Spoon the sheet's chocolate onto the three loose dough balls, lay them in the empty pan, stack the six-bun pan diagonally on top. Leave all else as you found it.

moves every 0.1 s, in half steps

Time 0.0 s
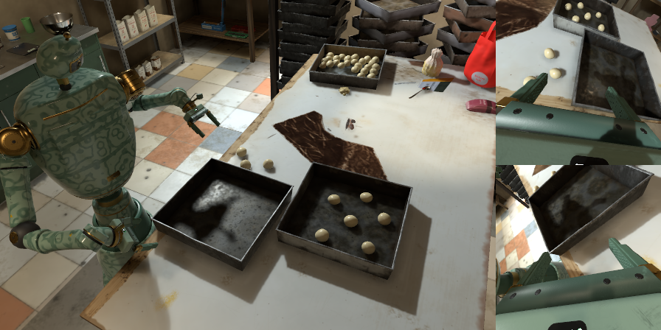C541 R395756458551563558561521423110e298737444 L442749598566557452448488415110e336731638

hold
L518494500496496496500
L547488504487488491500
L578486505482484487500
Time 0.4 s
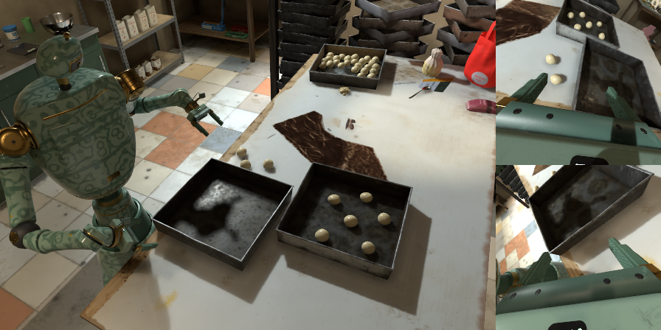C541 R395756458551563558561521423110e298737444 L449747598571551452452485413110e339734637

L600484510484482487500
L612484514486484488500
L616486518489484490500
L615486524494484490500
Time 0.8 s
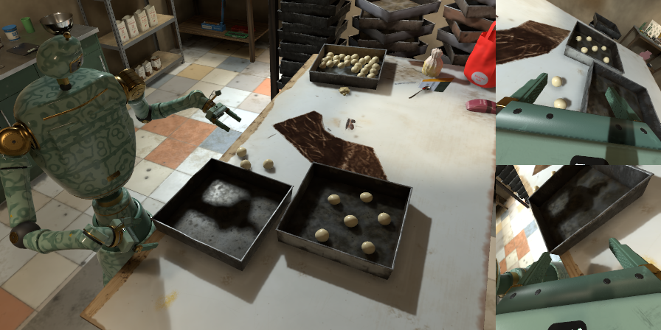C541 R395756458551563558561521423110e298737444 L473744601580541456461480410110e357743633

L614484531497484492500
L608482543501484494500
L599480557506484496500
L583476575510484498500
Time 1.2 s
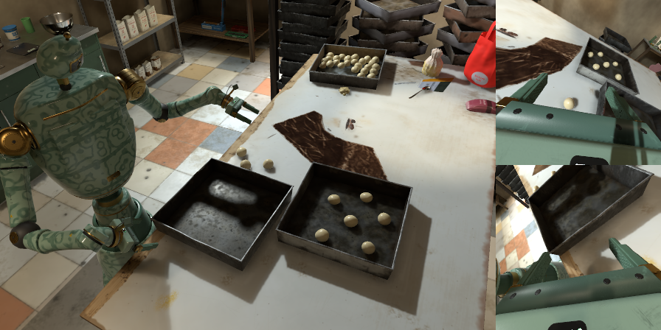C541 R395756458551563558561521423110e298737444 L496741611586539466470483406110e377743633

L562472591513484500500
L535470605517484502500e532468530
L509470612519484503500
L494470602517486502500
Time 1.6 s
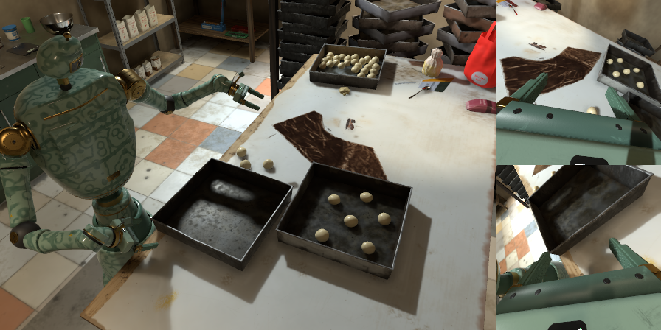C541 R395756458551563558561521423110e298737444 L502735633588543480481494402110e385736639

L490474582516490504500
L491482554512492504500
L495490522
hold
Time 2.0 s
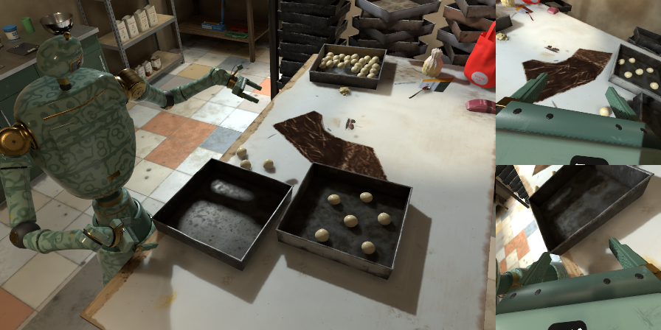C541 R395756458551563558561521423110e298737444 L500732642588545487486500401110e384732644

L500500500
L500500500500500500464
L485498504500492496500
L461492507500480491460
L444486510500472487463
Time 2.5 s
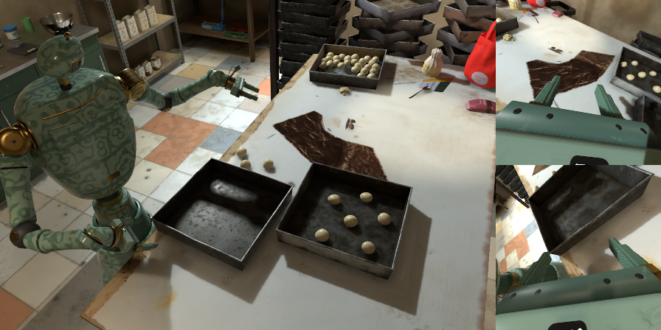C541 R395756458551563558561521423110e298737444 L497731643590543493492500400065e380735642

L441484511501470485500
L458490508501478489500
L482496504500490496500
hold
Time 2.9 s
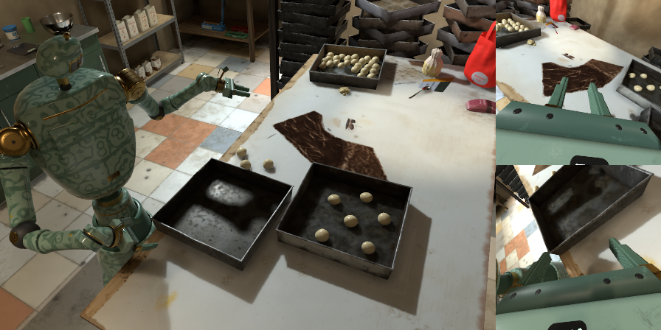C541 R395756458551563558561521423110e298737444 L488729645593536507508500400038e372742636

L500500500
hold
R492482485499506502500 L501486498496500487500
R484454461498514504500 L506466496490502466500
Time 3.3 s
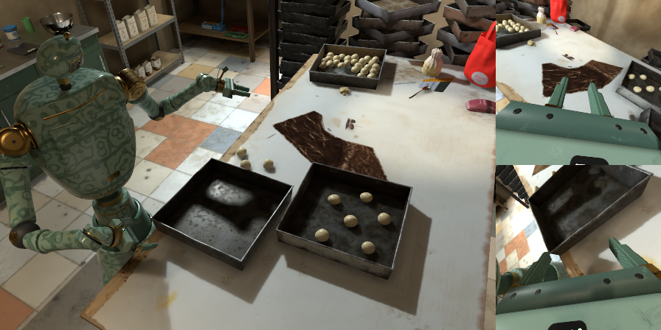C541 R395755457552564557559521422110e298737444 L488728645594532507508499400038e371743634

R471440432496522503500 L511450492488504449500
R459442408495526502500 L513442487484506438500
R451450397495528502500e453474474 L513444484482506437500
R450458399495526502500e454476479 L512450486484504443500
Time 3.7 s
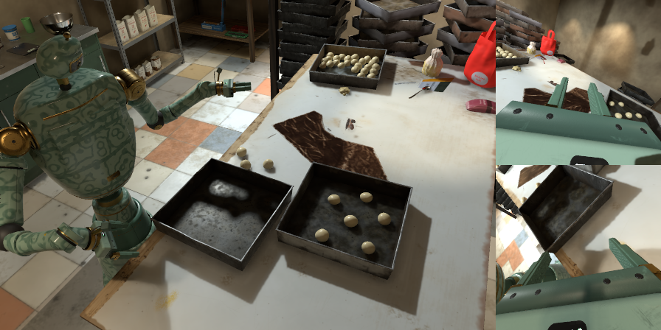C541 R387743439560566544544519412110e289731437 L490717642600493502501486401038e371749625

R447462400493526501500e452474480 L512456490485504450504
R442464397491526500500e448472483 L513464493485504459500e489416620
R436466396488528496500e444474487 L513472487481504466506e514430588
R433470397487528496500e443478494 L522468462477508466500
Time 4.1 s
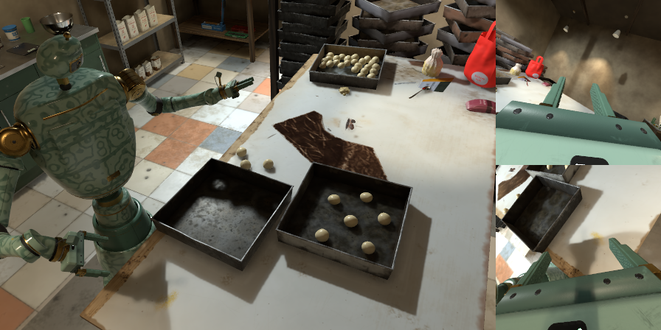C541 R375735417568568527525513404110e278725434 L493709640593462501491475404048e370737642

R439476402484526496500e450482497 L529478456477504479503
R453478416481524497500e462486501 L526498466483498503500
R467482441483518498500 L515510474491496518500e527592348
R484490474 L505512476496498521500e539590302
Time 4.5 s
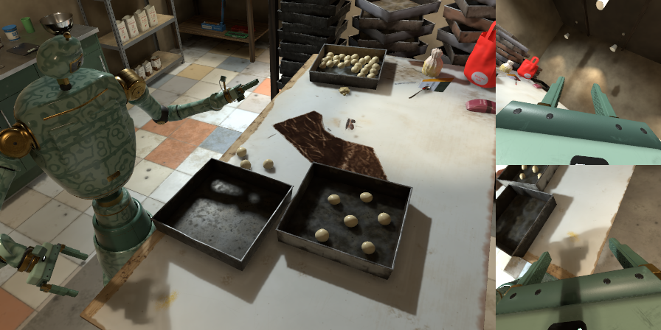C541 R364730399573568507509501400110e270722433 L498707632591460506490463408051e378748625

R497500492498502499500 L505520480497498523503e545554326
L506522483497498523500e541520378
L506526487496494530500e538506403
L505532485495490540500e542496403
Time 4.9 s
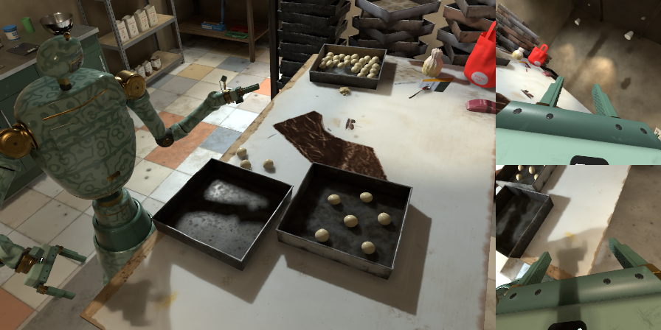C541 R364730398573568506508500400110e269722434 L500711629597477510500460408054e387755595

L504534487495486540500e558480384
L503522490498492526500e549478406
hold
hold
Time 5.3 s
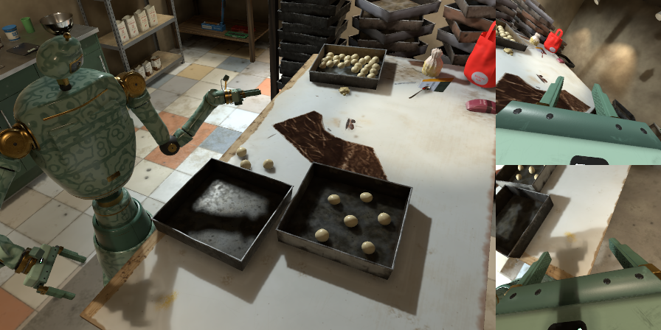C541 R364731398573568506508500400110e269722434 L500716626599496516513460409054e396752578

hold
hold
hold
hold
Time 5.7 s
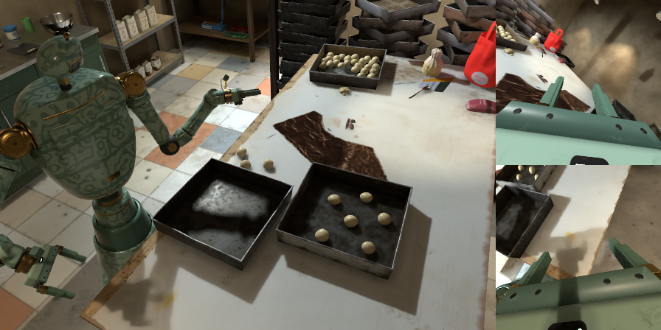C541 R364730398573568506508500400110e269722434 L500716627599496516513460409054e396752578

hold
R499498502
L499498502
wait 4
L502494496499500497500
L510484489499502493500
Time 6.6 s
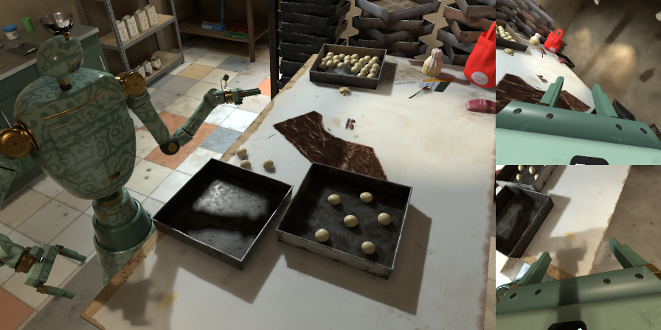C541 R364730399573568506508500400110e269722434 L500715626599496516513460409054e396752578

L520472479499504488500
L526458471500506482500
L530446462498508477500
L534434454496510471500
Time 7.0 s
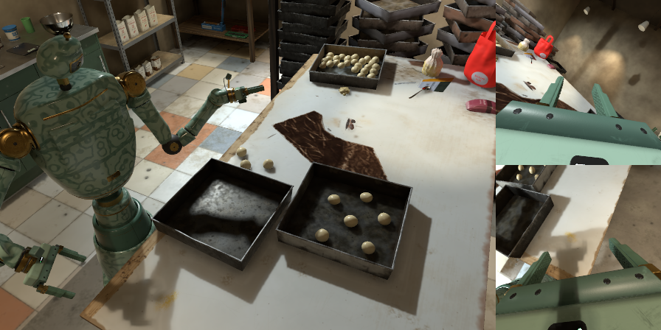C541 R364730399573568506508500400110e269722434 L506707620598483511504458409054e399750577

L534424450495510466500
L533418447491508464500
L533414447487508464500
L531414451484506465500
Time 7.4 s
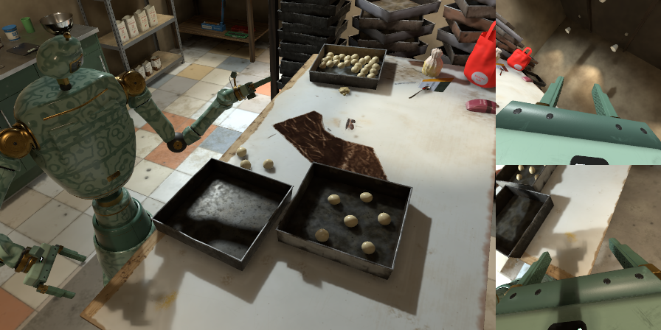C541 R364730398573568506508500400110e269722434 L513690609591460507486454412054e406747576

L530418454479502467500
L531426460474500471500
L535438466471500477500
L539454471467498486500e538472513
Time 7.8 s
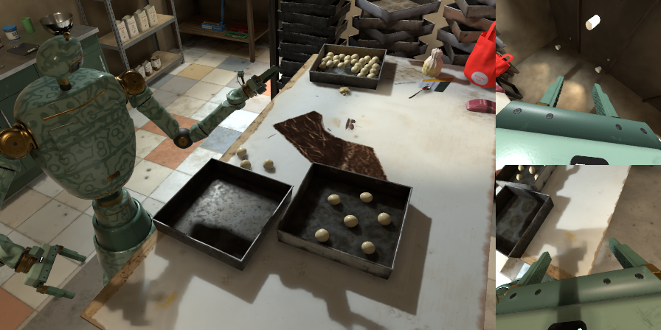C541 R364730398573568506508500400110e269722434 L520674600581443515475443422054e414741577

L546474471466494496500e540466500
L553492471465494507500e541462498
L557514471469494518500e539462502
L562536471471492530500e538462504
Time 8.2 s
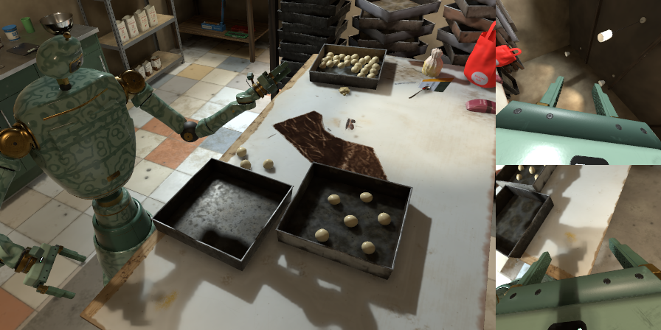C541 R364730398573568506508500400110e269722434 L531671594581452532480425438054e423733578

L561556468476492539500e536460505
L556572465482492549500e533460505
L547584468489492557500e532460507
L535594471495494563500e530462508
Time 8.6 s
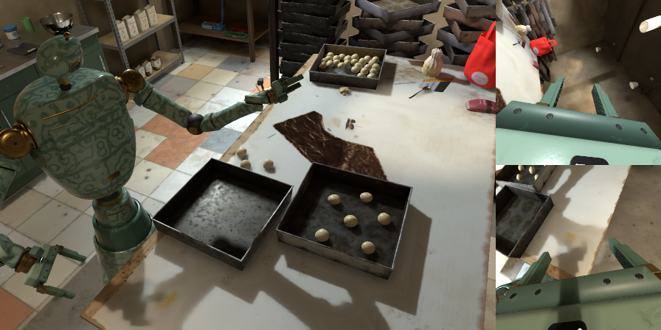C541 R364731398573568506508500400110e269722434 L544686587589486543511415448054e431725579

L521598477501494565500e527462509
L507598486505494565500e524462510
L496596496510494565500e521462511
L483590503512496566500e519464512
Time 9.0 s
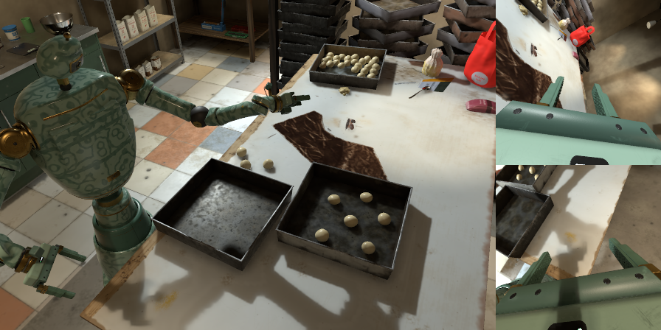C541 R364730398573568506508500400110e269722434 L546707583584526548551433447054e436717581

L472580511512498562500e519470512
L467570517513498558500e515472510
L464558522512498555500e513470509
L463548524511498550500e512474508
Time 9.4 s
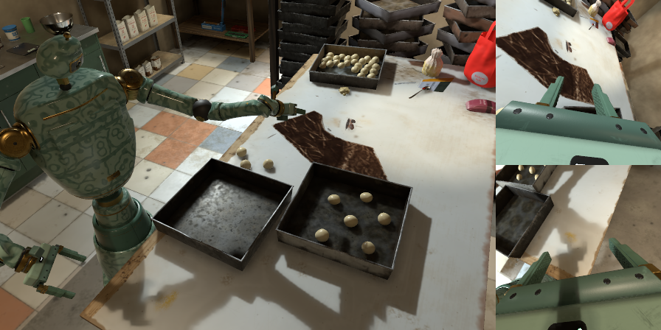C541 R364730398573568506508500400110e269722434 L540723586565554553575467443054e439711584

L465536525510498543500e510478507
L469528522509498536500e508482506
L472520520507500530500e506484505
L479514516506500523500e504488504
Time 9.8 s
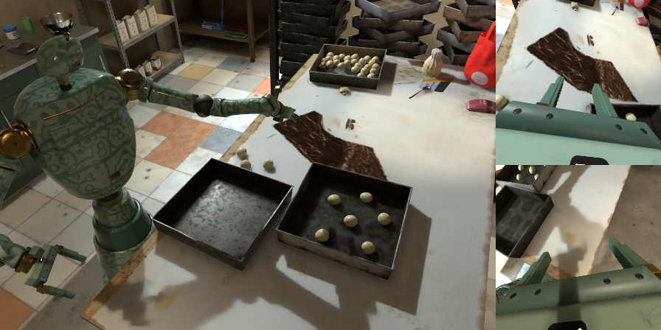C541 R364730398573568506508500400110e269722434 L533730591548566558581493442054e441707585

L485508512504500515500e504490502
L492506507e502496501
L496500503501500503500e500498500
hold
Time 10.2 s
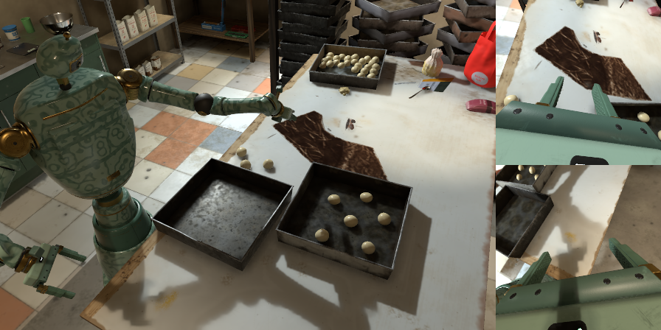C541 R364730398573568506508500400110e269722434 L531731593543568560581500442054e441706586

hold
hold
hold
B499502499
B498504498
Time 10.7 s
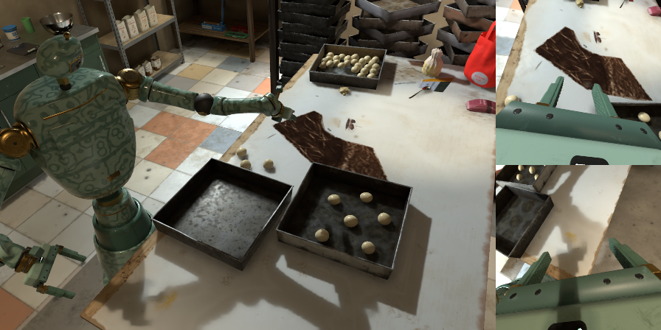C541 R364731399573568506508500400110e269722434 L532731593543568560581500441054e441706586

B497506498
B495508497
B494509496
B494511495
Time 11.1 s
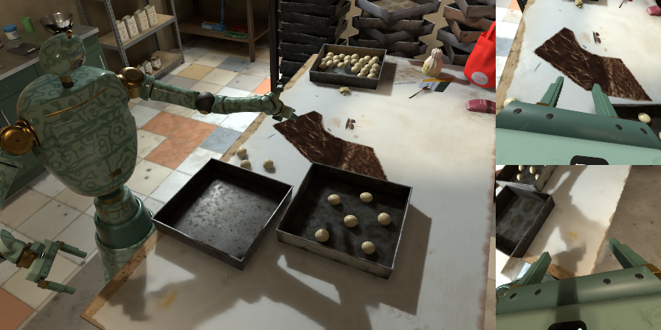C541 R363730403573568505507500400110e269722438 L533731595543568559580500441054e442706588

B493513495
B492515494
B491517493
B490518492
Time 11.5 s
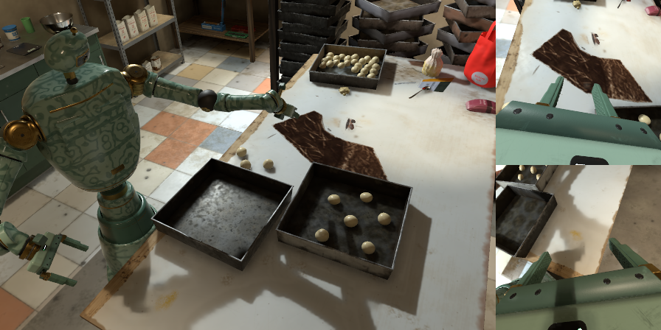C541 R362730409573568504505500400110e268722446 L535731598545568558579500439054e444706593

B488520492
B487522491
B487523490
B487525490
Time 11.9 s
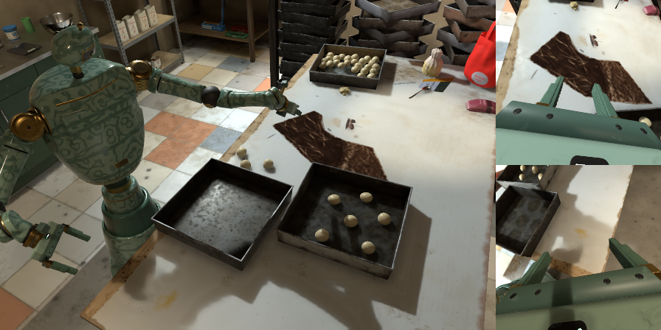C541 R360730419573568501502500400110e267722458 L539731603546568557578500437054e447706600

B485527489
L500500500 B484528488
B483529488
B483531488
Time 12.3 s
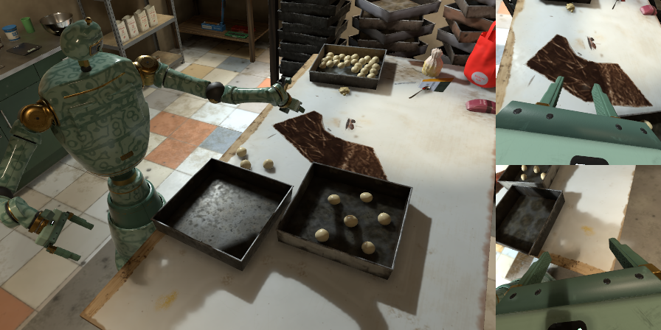C541 R358730431573568499498500400110e267722473 L543731609548568555575500434054e452706609

B482533486
B482534485
B481536485
B480537485
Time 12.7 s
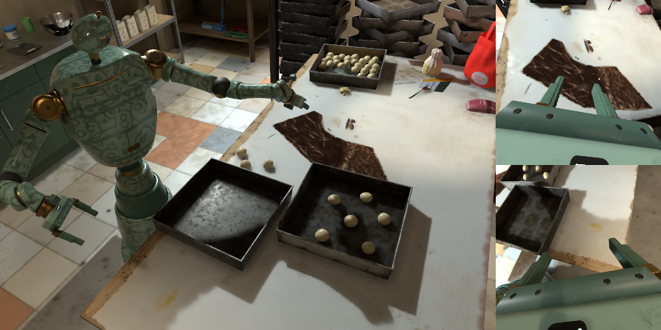C541 R356730446573568496494500400110e267722491 L549731615551568553572500431054e458706619

B479538485
B478539484
B477540483
B477541483
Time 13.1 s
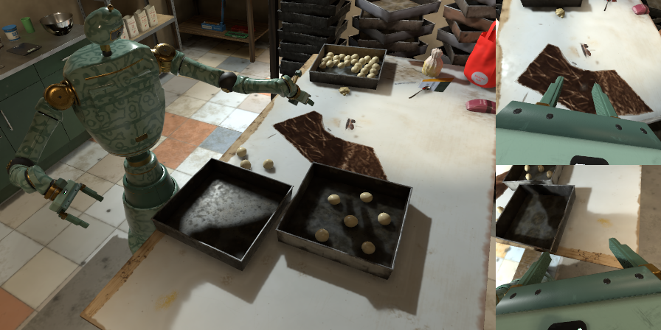C541 R355730463573568492489500401110e269722513 L556731623553568551569500428054e465706631

B477543483
B476544482
B476544482
B475545482
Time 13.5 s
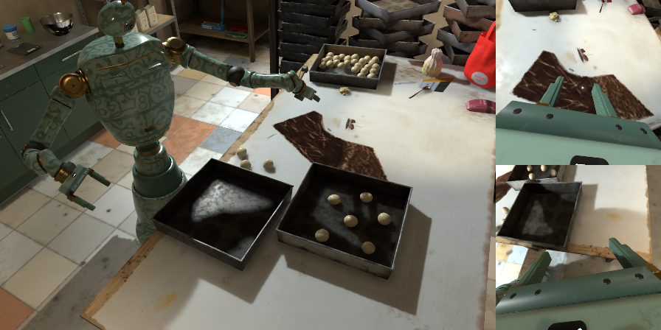C541 R355730483572568488484500401110e271722536 L564731632556568548565500424054e474706644

B475546481
B475547480
B474548480
B473548480
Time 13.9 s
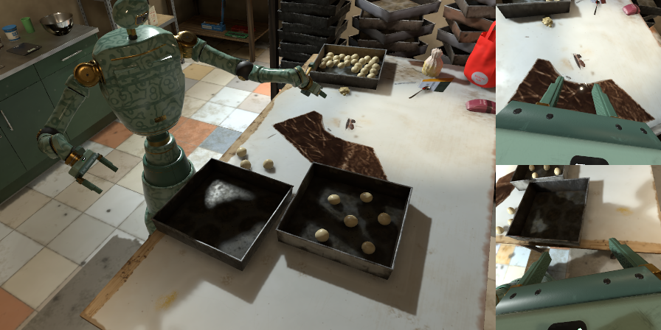C541 R356730503571568484478500402110e276722561 L574731639558568544560500420054e484706657

B473548480
B473549480
B474549480
B473550480
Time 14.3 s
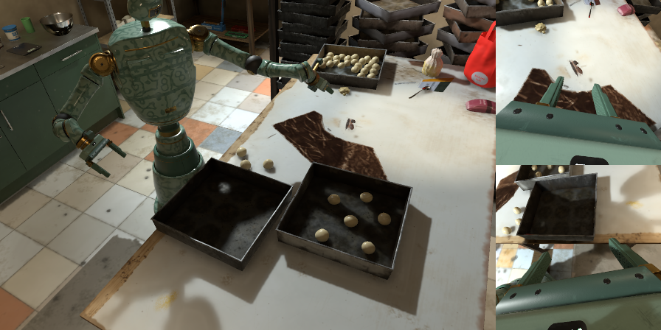C541 R359730524570568480472500404110e282722587 L584731647561568541555500417054e495706671

B473550480
B473550479
B473550479
B472550479
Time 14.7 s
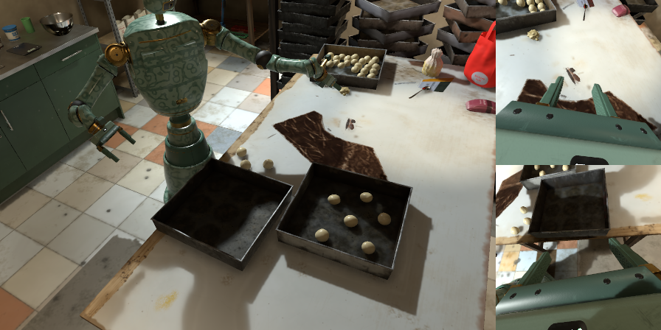C541 R362730546569568475466500406110e289722613 L595731655563568537550500414054e508706683

B472551479
B473551479
B473551480
B473550480
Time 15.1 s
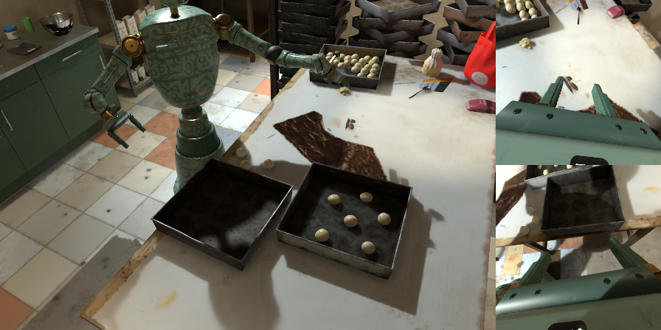C541 R368730567567568471461500408110e299722639 L606731661566568533545500411054e521706695

B473549480
B473549479
B473549480
B473549480
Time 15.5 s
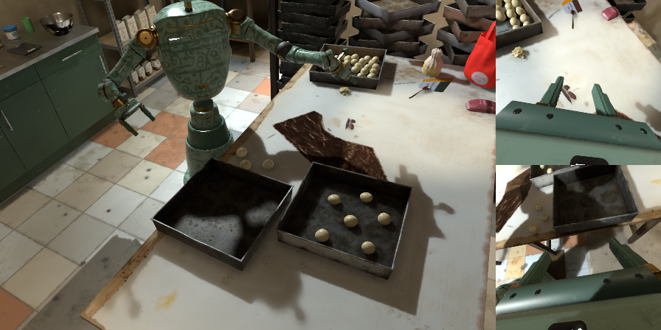C541 R374730588566568467455500411110e310722664 L618731667567568529539500408054e535706706

B474548480
B474547480
B475546481
B475545482
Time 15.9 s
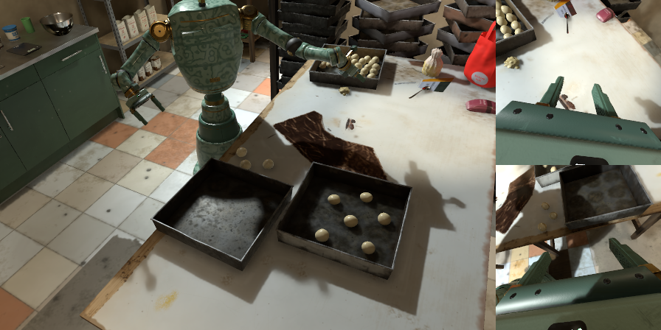C541 R381730607563568463450500413110e321722687 L629731672569568525534500406054e549706716

B476544482
B476544482
B476544482
B477542483
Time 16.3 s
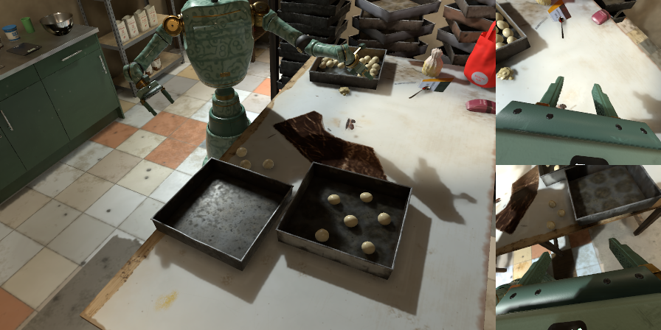C541 R388730625561568460445500416110e334722708 L640731676570568521529500404054e562706725

B478541483
B478540483
B479538484
B479537485
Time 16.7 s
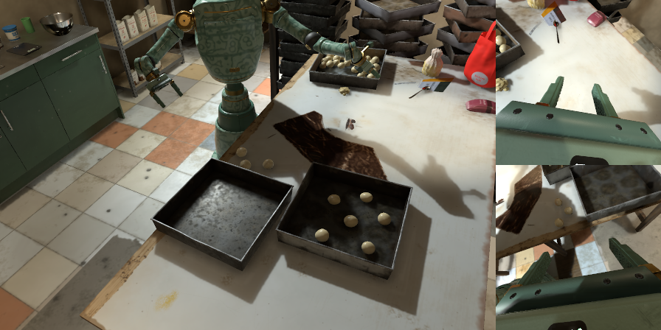C541 R396730640559568457441500419110e345722726 L650731679571568518524500403054e575706731

B480536485
B481535485
B482534486
B482532487
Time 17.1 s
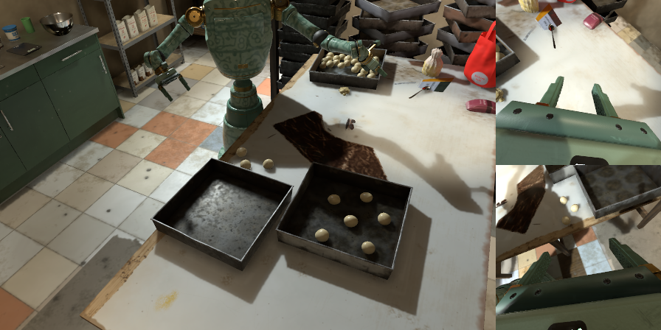C541 R403730653557568455438500422110e357722742 L659731681572568515520500402054e586706737

B483530488
B484529488
B485528489
B485526489
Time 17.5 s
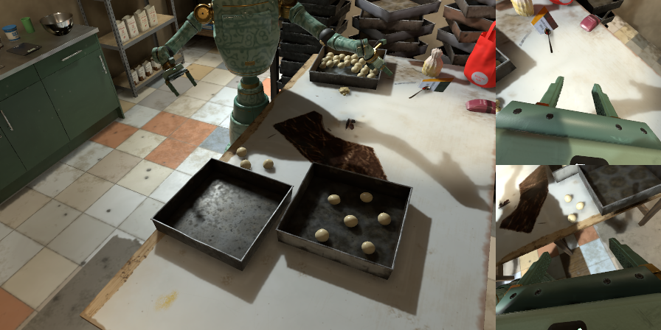C541 R410730664556568453435500424110e367722754 L666731683572568512516500401054e596706741

B486524490
B487523491
B489521492
B490519492
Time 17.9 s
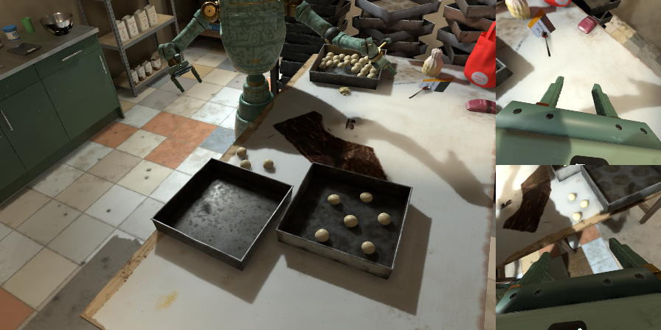C541 R415730672554568451433500426110e375722764 L672731684573568510514500401054e603706744

B490517492
B491516493
B492514494
B493512495
